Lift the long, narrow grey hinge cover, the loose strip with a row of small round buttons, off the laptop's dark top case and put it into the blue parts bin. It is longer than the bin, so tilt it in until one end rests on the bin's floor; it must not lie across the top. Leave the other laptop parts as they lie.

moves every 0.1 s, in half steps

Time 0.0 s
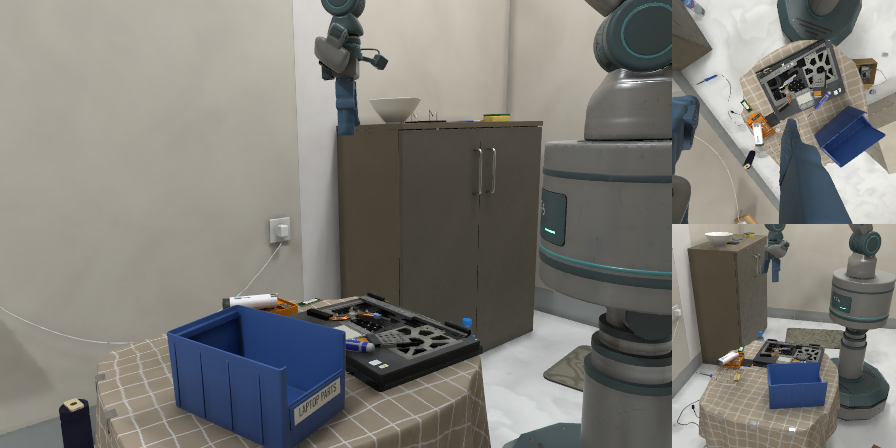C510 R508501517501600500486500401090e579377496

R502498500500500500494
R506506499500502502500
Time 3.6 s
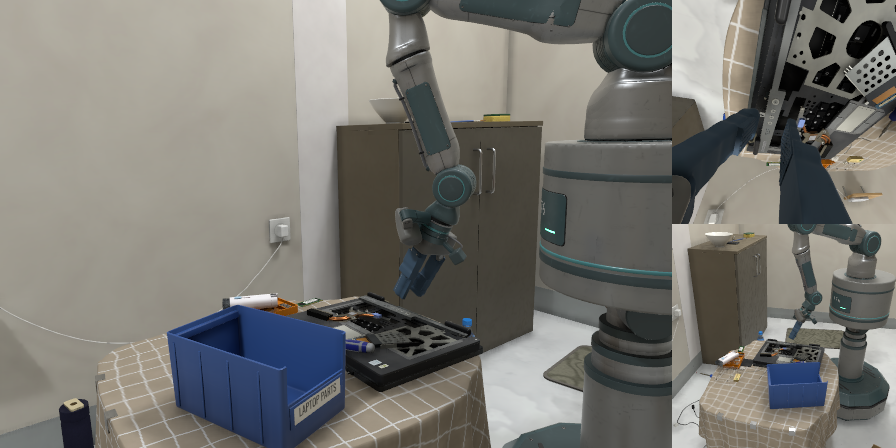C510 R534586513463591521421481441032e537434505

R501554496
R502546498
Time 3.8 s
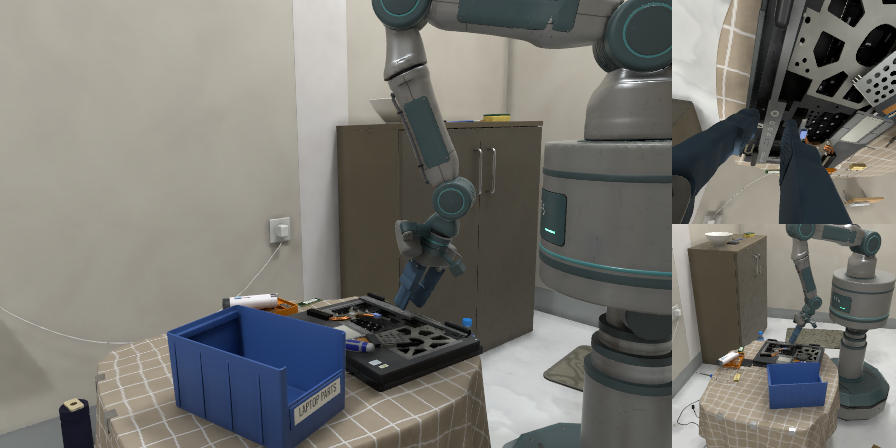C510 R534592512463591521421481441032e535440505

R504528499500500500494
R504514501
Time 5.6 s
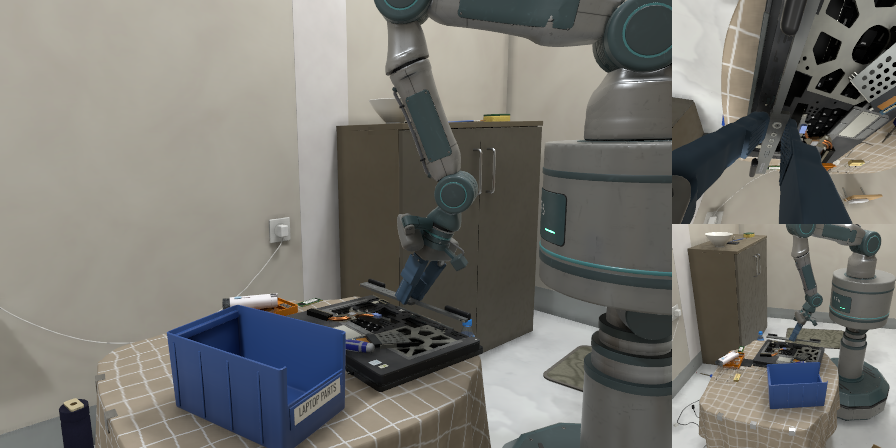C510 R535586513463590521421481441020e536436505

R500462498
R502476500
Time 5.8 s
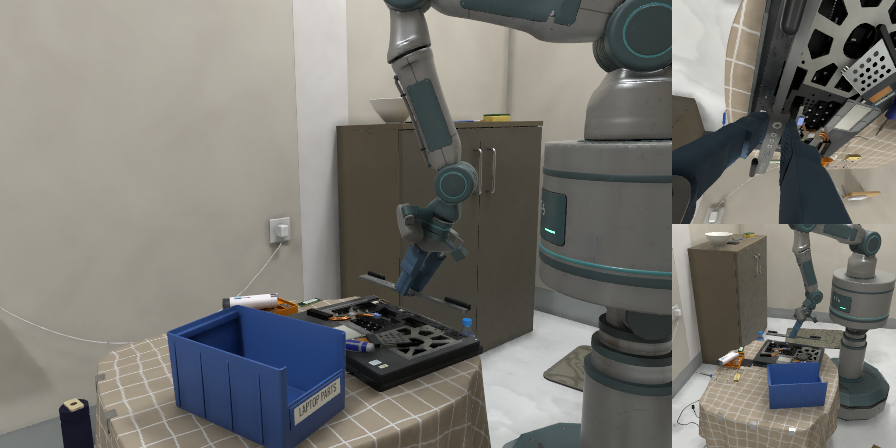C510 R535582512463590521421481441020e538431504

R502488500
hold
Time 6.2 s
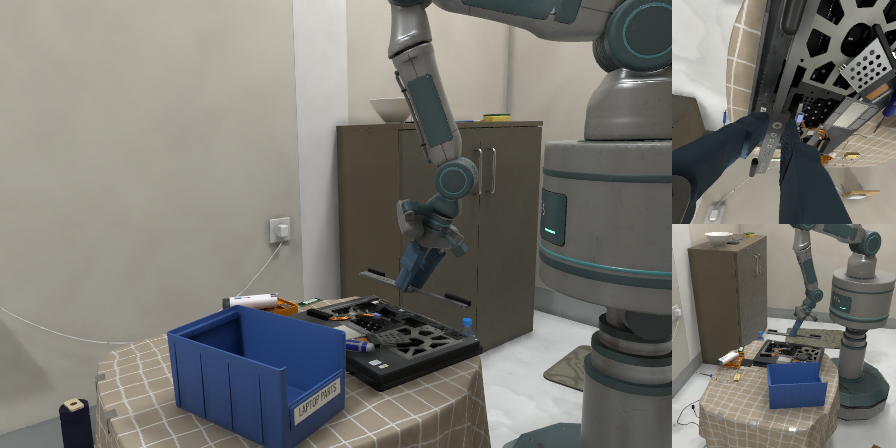C510 R535581512463590521421481441020e538430504

R497484492
R489470482
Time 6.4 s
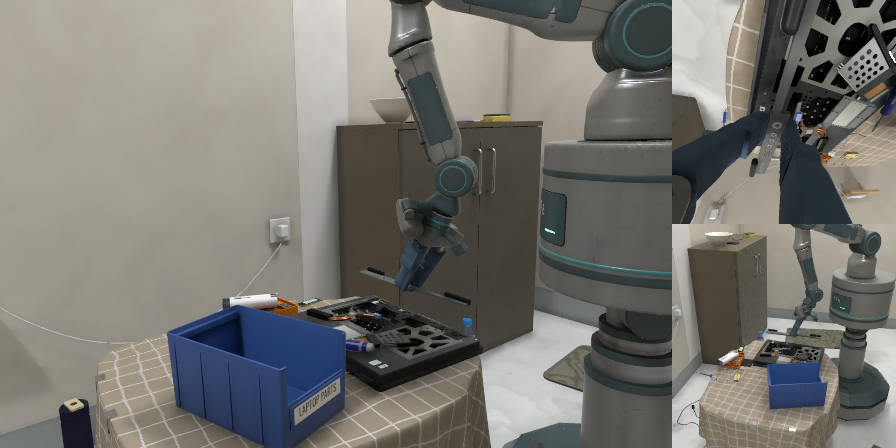C510 R534579512463590521421481441020e538429504

R477454463502498498500
R468446449
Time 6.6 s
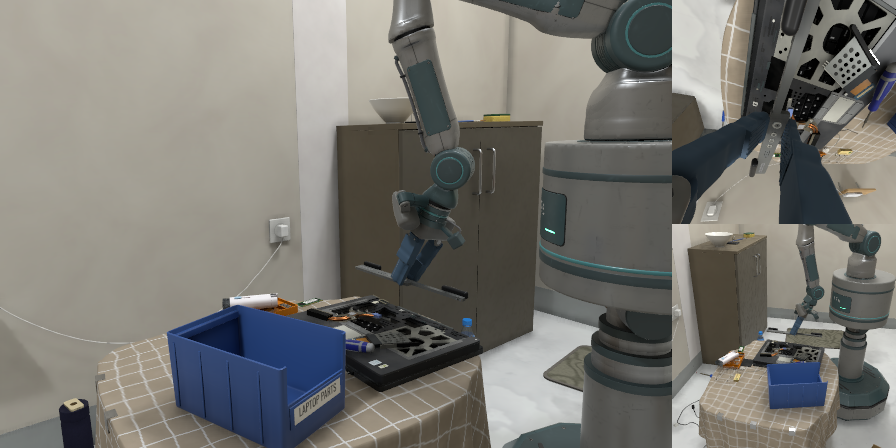C510 R532574508463591521422482441020e539424499

R457444431502494498500
R449448418502492500500
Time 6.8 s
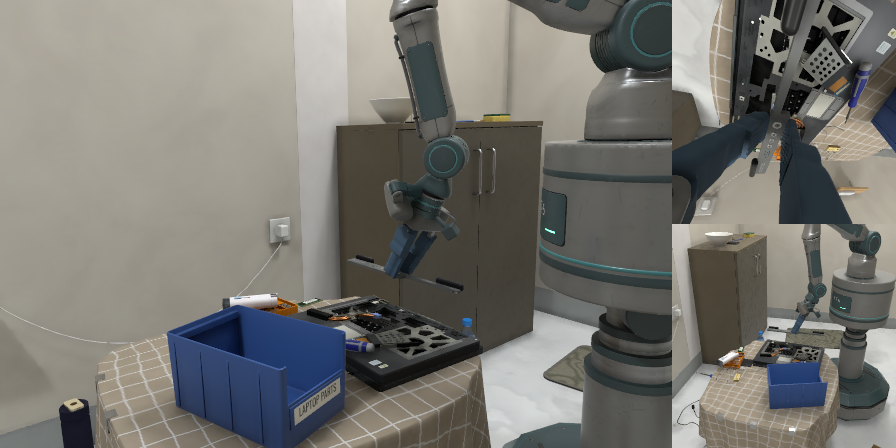C510 R527569500463591521423483439020e541417490

R443454407500492500500
R440460403498490500500
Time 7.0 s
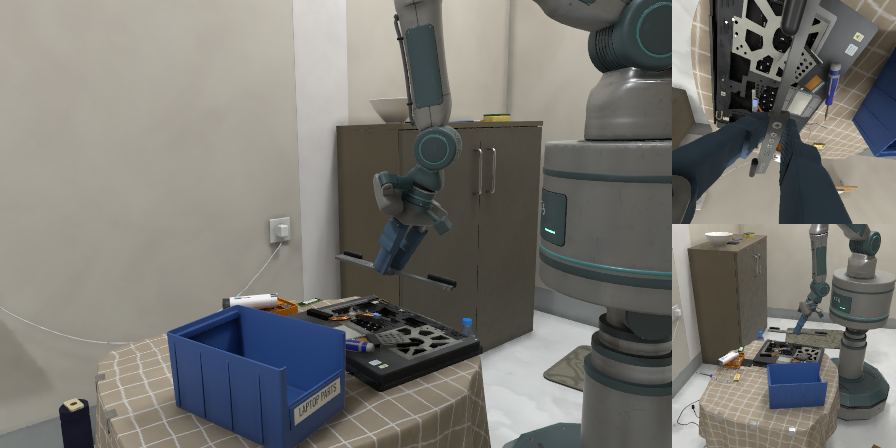C510 R521564490463591520424483437020e543412479

R440466403494488499500
R440472403490486500500
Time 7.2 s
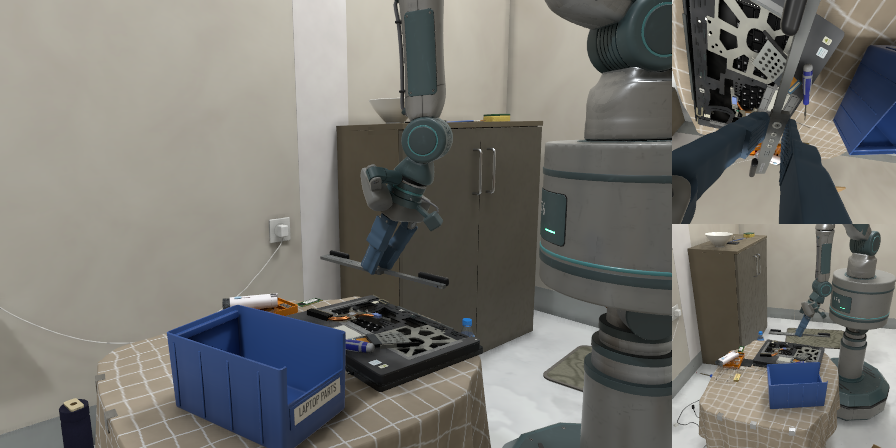C510 R514561480463591517427482434020e546408472

R438476402484484501500
R437480400482484499500
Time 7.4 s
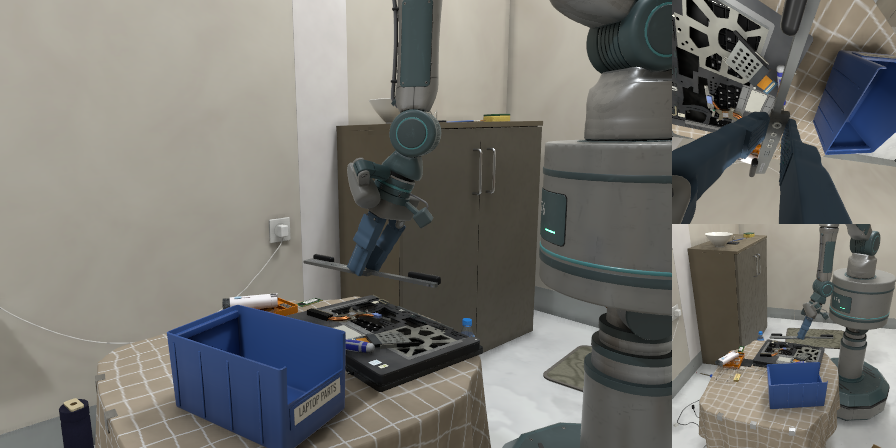C510 R508559470462592510431479431020e548406467

R437484400479484498500
R439486399479482496500
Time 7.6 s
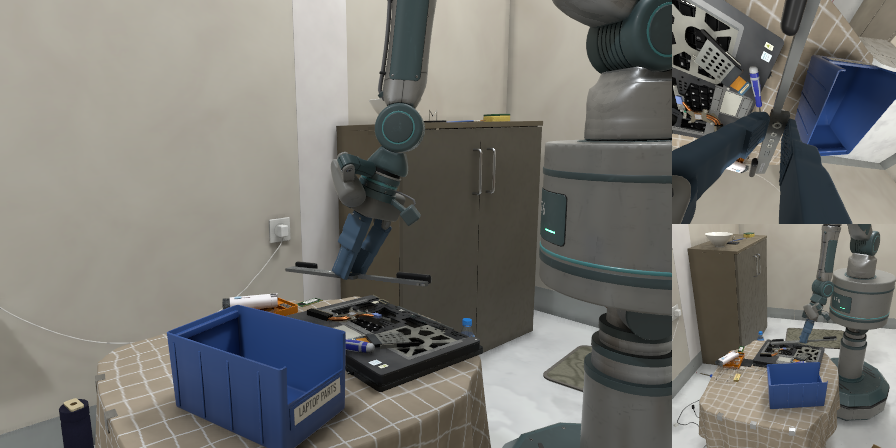C510 R502558459463593502434475429020e549406464

R445490408482482493500
R451492419488484492500
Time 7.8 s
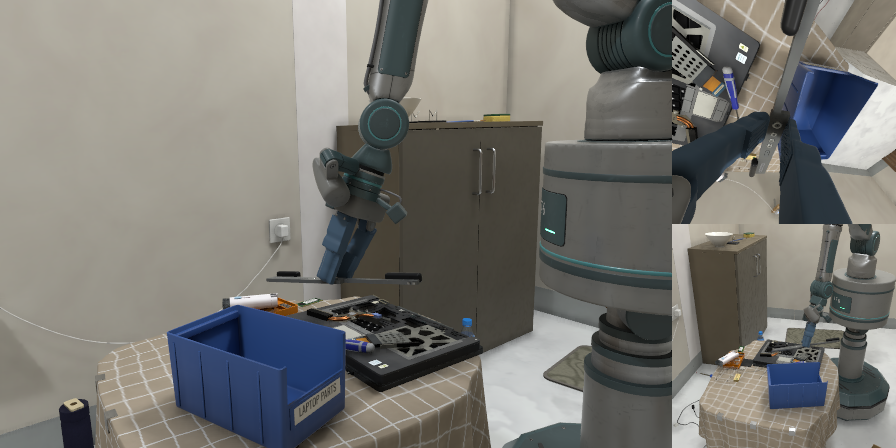C510 R496558450466594494438473426020e549407461

R451496421493490493500
R446498412495496495500
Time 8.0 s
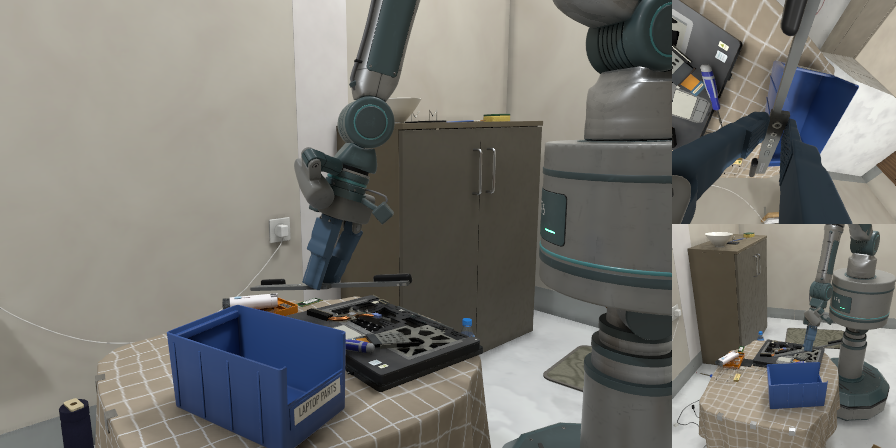C510 R491558442468594491439473425020e548408459

R445500408497500494500
R451500417502500498500
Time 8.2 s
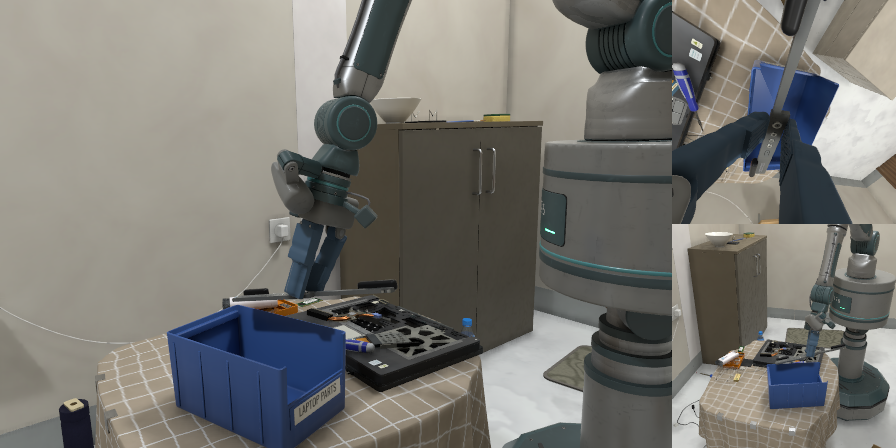C510 R484558432471595491439474425020e547412454

R461500432504498501500
R473502452505498503500
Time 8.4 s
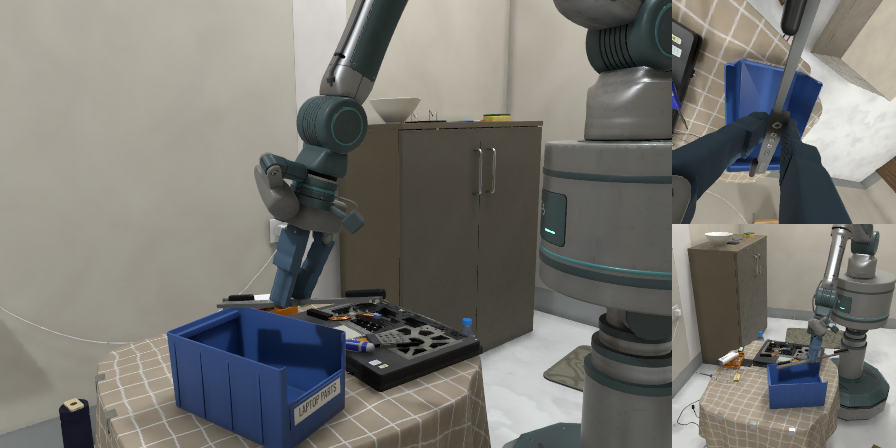C510 R481558426470595493439475424020e547415449

R481502471
R489500484
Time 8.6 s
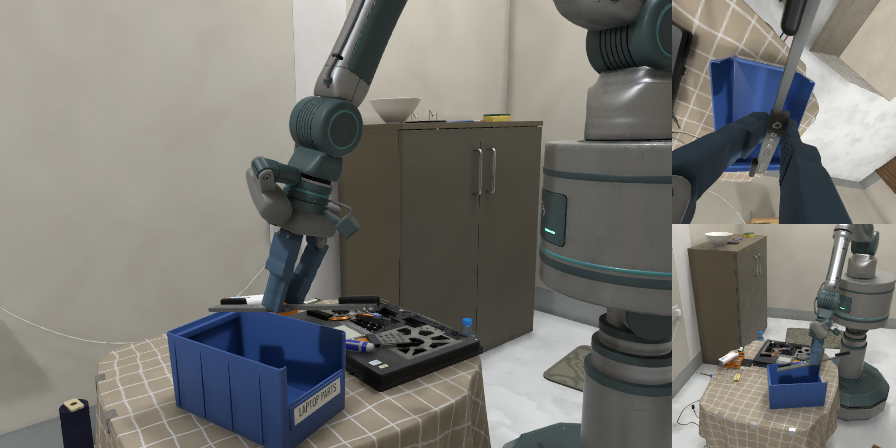C510 R479559423470595494440476424020e547417447

R495498493500498502500
hold
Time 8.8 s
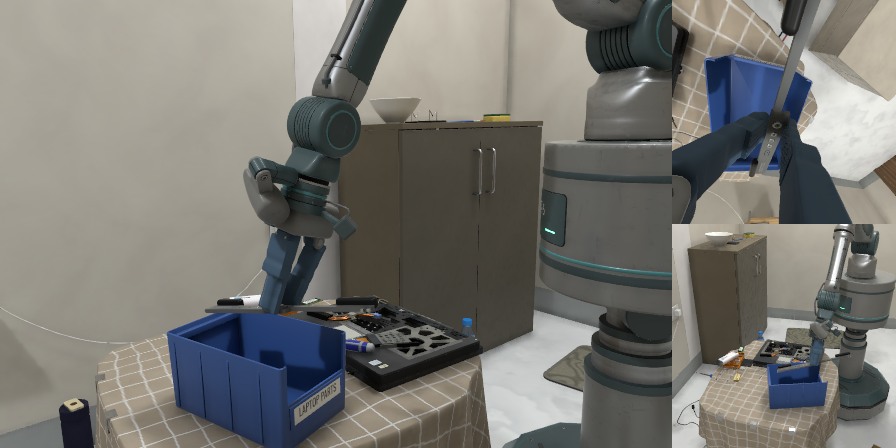C510 R478559423469595494440476423020e547418447

R502498500
hold
hold
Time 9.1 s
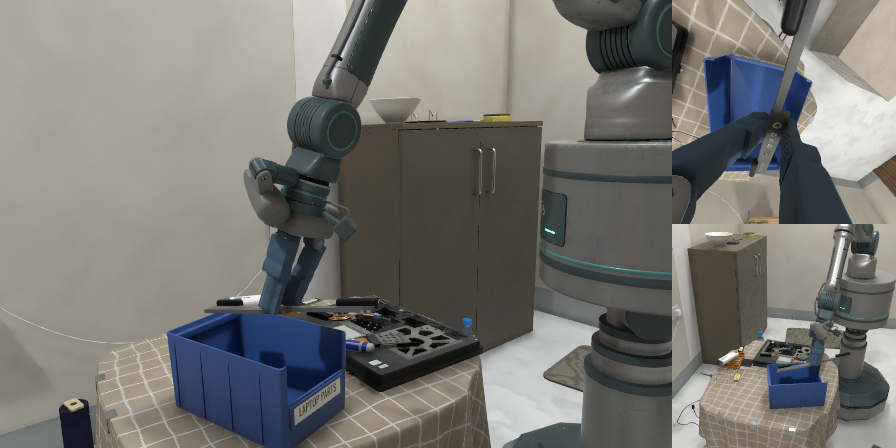C510 R478559422469595494440476423020e547418446

hold
hold
hold
R502496502
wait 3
R503510504500500498500
R501524506497500496500
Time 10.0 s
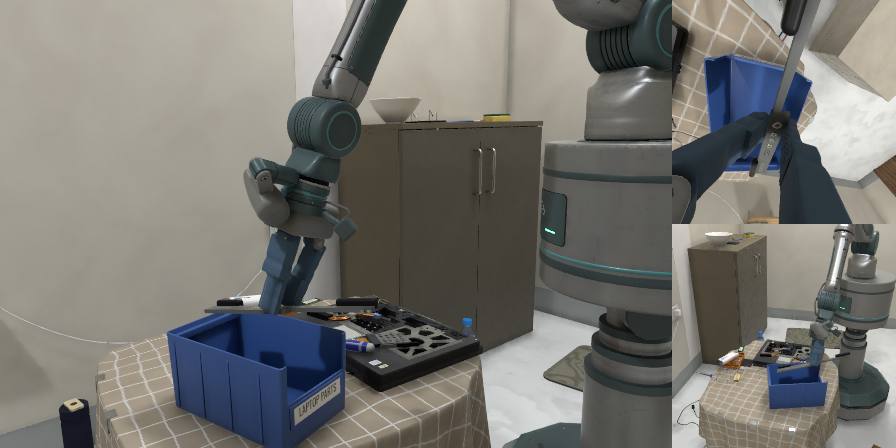C510 R478560423470595494440476423020e547418446

R499540508495500495500
R497548509493500495500
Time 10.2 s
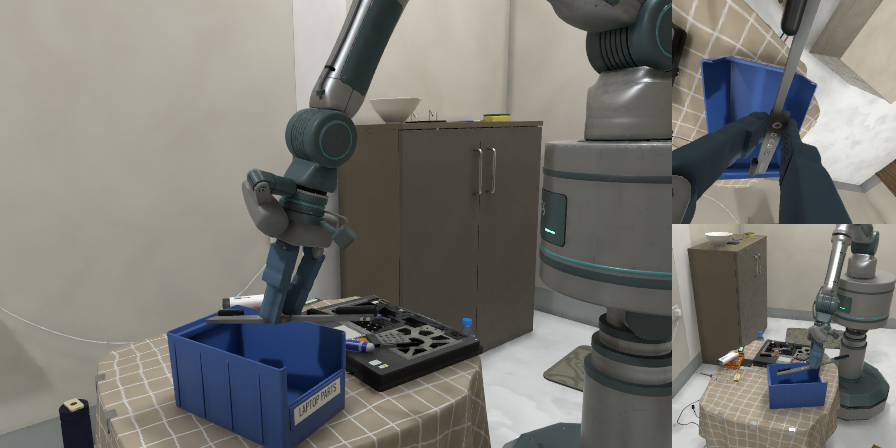C510 R478564423472596492440476424020e545422447

R499556508495500493500
R499558506494500491500
